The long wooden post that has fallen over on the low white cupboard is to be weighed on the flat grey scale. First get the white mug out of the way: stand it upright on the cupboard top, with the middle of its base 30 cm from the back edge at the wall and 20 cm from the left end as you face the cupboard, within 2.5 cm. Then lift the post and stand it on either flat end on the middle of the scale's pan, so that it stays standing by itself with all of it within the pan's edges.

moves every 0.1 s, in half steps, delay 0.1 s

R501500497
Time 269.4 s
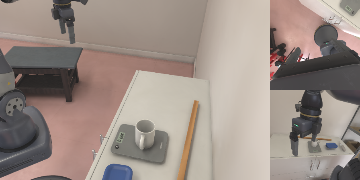C536 R433602479500600499551499414110e391537406

R508504491
R521510482500498500500
R540520467502496499500
R558530453501494497500
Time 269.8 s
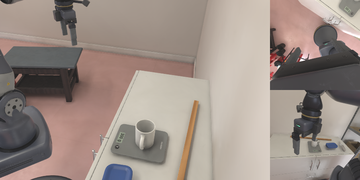C536 R436604476500600499552499415110e391537406

R567536443503492497500
R572538439503490497500
R573538437503488497500
R577540435502486495500
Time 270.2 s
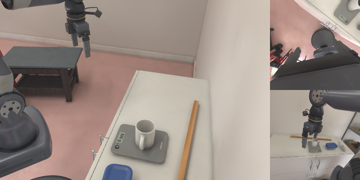C536 R450612464502600502558500418110e391537405

R576540438502486495500
R576540438502486495500
R578542437502486495500
R578542437502484495500
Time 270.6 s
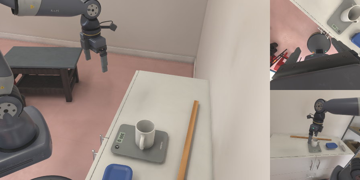C536 R467621451504600505566501425110e394537407

R577542435502484495500
R576542438502486495500
R574542439502486495500
R575544441502486495500
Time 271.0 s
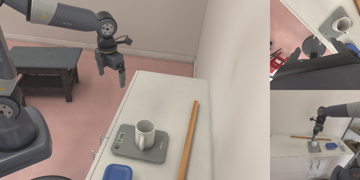C536 R483630438505600508574501433110e404538409

R573546441502486495500
R573550441501488497500
R571550442501490497500
R571554442501490496500
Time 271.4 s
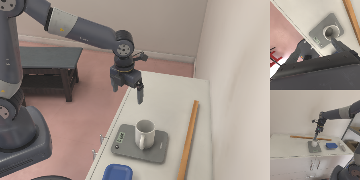C536 R499640425506599510581501441110e419542409

R565558448501492496500
R557560455501496497500
R540552469
R522542484
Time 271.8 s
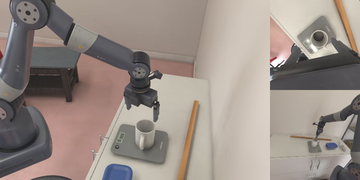C536 R512653414507599512583501445110e435549406

R509526495
hold
hold
hold
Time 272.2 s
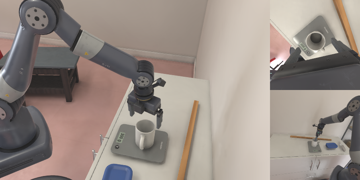C536 R514658413508599512583500445110e440552405

hold
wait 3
R500512500
R501530502502500499500
R503552503504500499500
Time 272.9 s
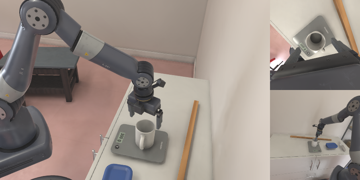C536 R514660413508599512583500445110e440552405

R506566504505500496486
R506568504
R503560503
R501544502
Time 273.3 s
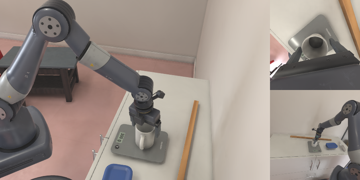C536 R515674414509599514583500445096e447557405

R501528502
R500514500
hold
hold
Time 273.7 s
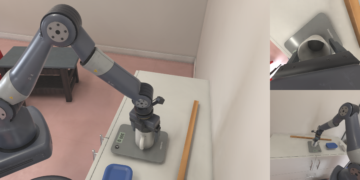C536 R516679415509599514583500445096e452561406

R500498500500500500460
R500498500500500500460
R498498501500500500460
R497498499500500500460
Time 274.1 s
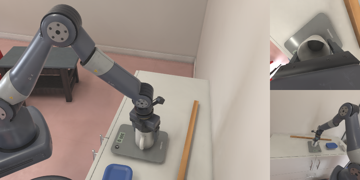C536 R516679415509599514583500445081e452561406

R497500499500500500460
R497500499500500500490
R498500501500500500490
R498500501500500500490
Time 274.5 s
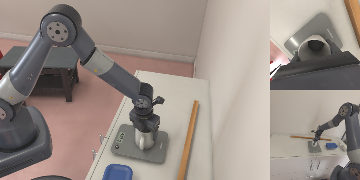C536 R516679415509599514583500445079e452561406

hold
hold
hold
hold
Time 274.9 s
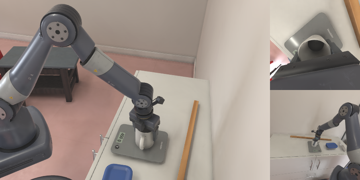C536 R516679415509599514583500445079e452561406

R501480502
R502462512
R508454542
R512460572
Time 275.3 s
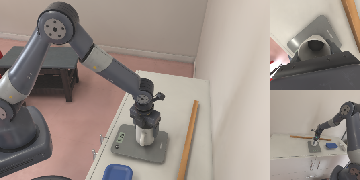C536 R516674417509599514583500445079e450559406

R515474594
R518490602
R520498607502500499500
R517500606
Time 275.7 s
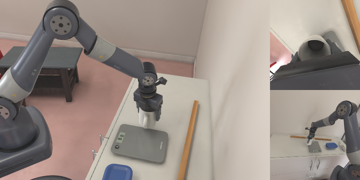C536 R520670438509599514583500445079e449560415

R517500604
R517500604
R519500604
R519500604
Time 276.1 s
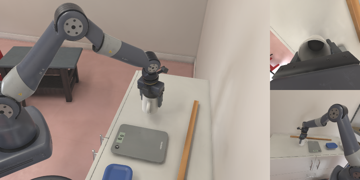C536 R524671461509599514583500445079e453565427

R517500604
R517500604
R519500604
R519500605
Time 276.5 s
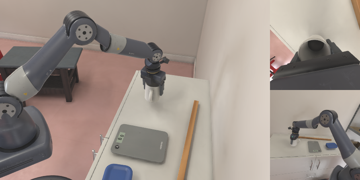C536 R529672484509599514583500445079e456575438

R518504602
R517512598
R515526586
R512538566
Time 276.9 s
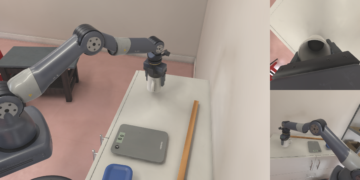C536 R533675506509599514583500444079e460591451

R508538535
R503530509
R499512498
hold
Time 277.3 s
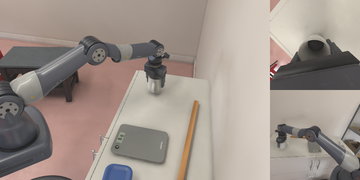C536 R534683513510599514583500444079e462604456

R499496498
hold
hold
hold
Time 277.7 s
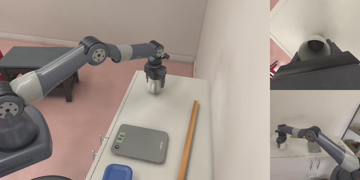C536 R534683513510598514583500444079e462605456

hold
R499494496
hold
R499496496
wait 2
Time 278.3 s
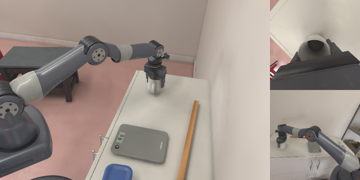C536 R534683513510598514583500445079e462604456

hold
R499498498
R499502498
R499508496
R499508496
R499496498
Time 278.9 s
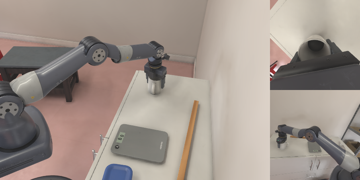C536 R534684513510598514583500445079e462605456

hold
hold
R497496497
hold
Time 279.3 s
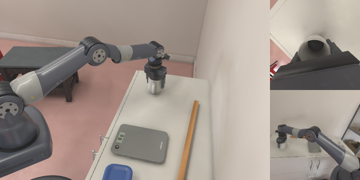C536 R535684513510598514583500444079e462605456

hold
R499498498500500500531
hold
hold
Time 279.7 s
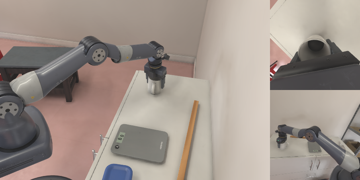C536 R534684513510598514583500444082e462605456

hold
hold
hold
R499496498
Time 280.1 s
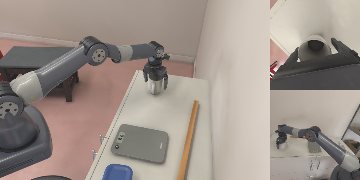C536 R534684512510599514583500444110e462605456

R497480497
R496458495
R495432491
R496418482
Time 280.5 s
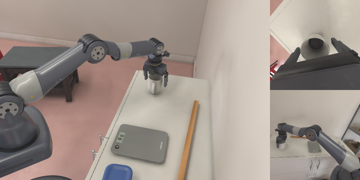C536 R534678512510598514583500444110e461602456

R501424453500498500500
R509448423499496503500
R516472404497494503500
R519490394496494501500
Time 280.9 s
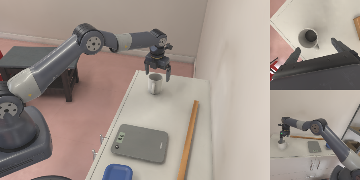C536 R535664500509599514584500446110e460590450

R518502392496494501500
R519504394494492502460
R519504394494492502460
R519504394494492502460
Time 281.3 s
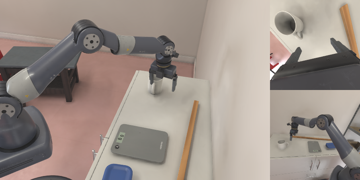C536 R539664478507599511587500451100e461582439

R519504394492492503466
R520504392492490503500
R519504394494490502500
R519504394494492502500
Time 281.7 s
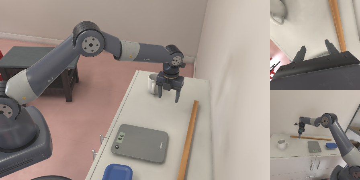C536 R544666454504600507590500457064e464580429

R519504396494492502500
R519504394494492502500
R519504394494492502500
R519506394494492502500
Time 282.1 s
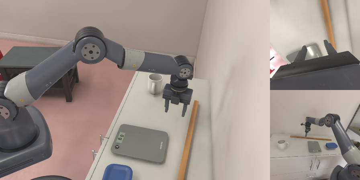C536 R548667432502600504593500463062e467581418

R521514395494494502500
R523520401496496501500
R525530411498496501500
R523536426498498501500
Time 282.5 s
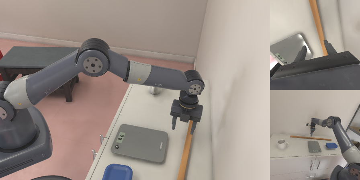C536 R553670410500600501594500467062e471587408

R520538453
R514530480
R506516494
hold
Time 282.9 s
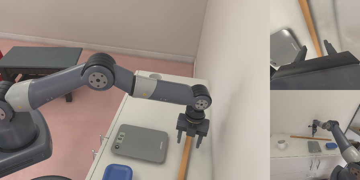C536 R557678401499600500595501468062e476596403

hold
R498498501
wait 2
R496498501
R497498503
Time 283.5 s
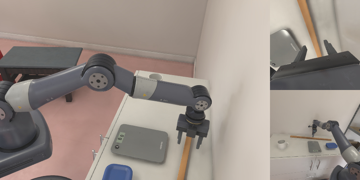C536 R557678401500600500595500467062e476597403

hold
hold
hold
R497518499500500500480
R497538499
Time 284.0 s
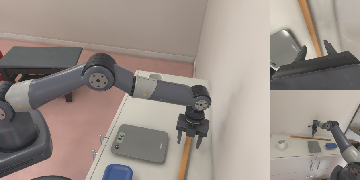C536 R557679402500600500595500467062e476597403

R497552499
R497556499
R496548499
R497532499
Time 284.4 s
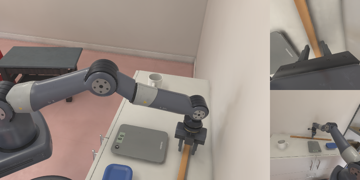C536 R557690402499600500595501468042e478602403

R498514501
R498504501
R498500501
R498500501500500500460
R498500501500500500460
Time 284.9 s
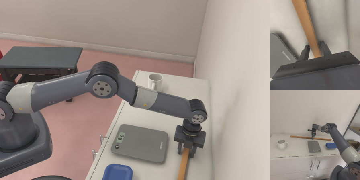C536 R557693402500600500595500468042e478604403

R498500501500500500460
hold
hold
hold
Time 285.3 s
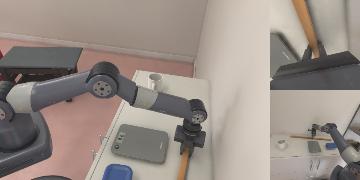C536 R557693402499600500595500467024e478604403

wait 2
R497482499
R497458499
R498428501
R494408502502500499500
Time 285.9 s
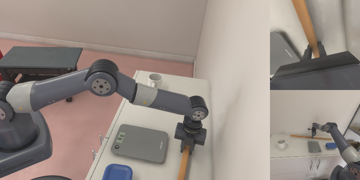C536 R557688402499600500595501467023e478602403

R491396503506500498500
R488390502511500496500
R485392505517500494500
R482392508521500493500
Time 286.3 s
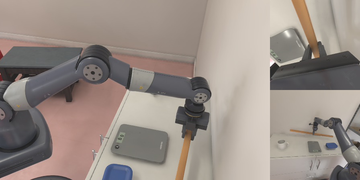C536 R555666402502600506595500467023e473589402

R476392510525502492500
R474392511528502490500
R472394512530502490500
R468394511532504489500
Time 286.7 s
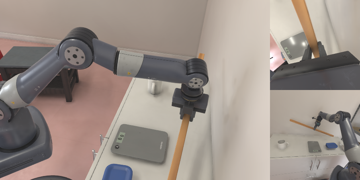C536 R550643405509596526594500466023e464574398

R464396512532504487500
R462398513532504487500
R462400513532506489500
R460404514532506489500
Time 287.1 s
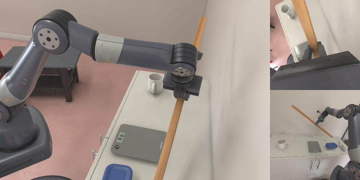C536 R543621408519585548593500463023e451561395

R460408512533506486500
R459412510533504485500
R459418510531504485500
R458422512532506487500
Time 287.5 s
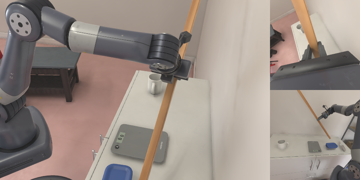C536 R535602410530568567591500459023e438551393

R460430512532506487500
R461436509531504485500
R465444508528504484500
R465448508529504486500
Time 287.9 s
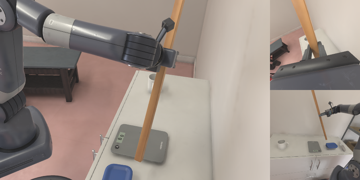C536 R526587413540546579589500455023e426545393

R467456507531504485500
R469464508530504483500
R473482507530502483500
R476504504530502483500
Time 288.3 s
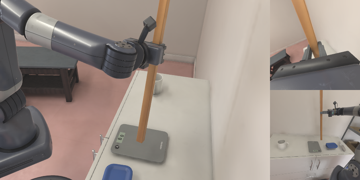C536 R520579415547521586588499452023e418542394

R482542502525502487500
R484574501518500492500
R490582501509500497500
R496570501
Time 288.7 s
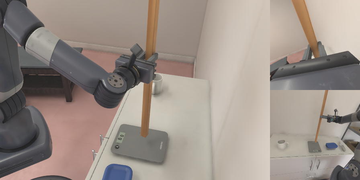C536 R516589415549501587587500451023e421543392

R498548501
R498532501
R498514501
R498504501
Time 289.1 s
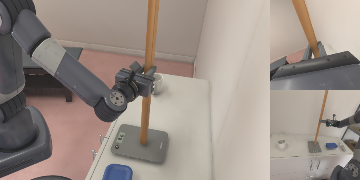C536 R516599416549501587587500451023e426546390

R498500501502500499500
hold
R500498500
hold
